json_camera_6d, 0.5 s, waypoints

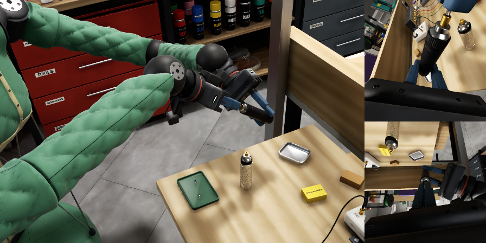R 121 -41 954, 75 25 61, -50 -37 78, 3. L 211 -12 1027, 63 73 -26, -59 67 45, 27. Camera 778, -9 -78 -62
{"right": {"position": [0.121, -0.041, 0.954], "rotation": [-0.419, 0.894, 0.157, -0.505, -0.373, 0.779], "gripper": 0.003}, "left": {"position": [0.211, -0.012, 1.027], "rotation": [-0.504, 0.135, -0.853, -0.592, 0.665, 0.455], "gripper": 0.027}}

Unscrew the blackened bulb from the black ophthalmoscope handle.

{"right": {"position": [0.120, -0.042, 0.953], "rotation": [-0.226, 0.967, -0.116, -0.615, -0.049, 0.787], "gripper": 0.001}, "left": {"position": [0.211, -0.013, 1.027], "rotation": [-0.507, 0.133, -0.851, -0.590, 0.666, 0.456], "gripper": 0.000}}
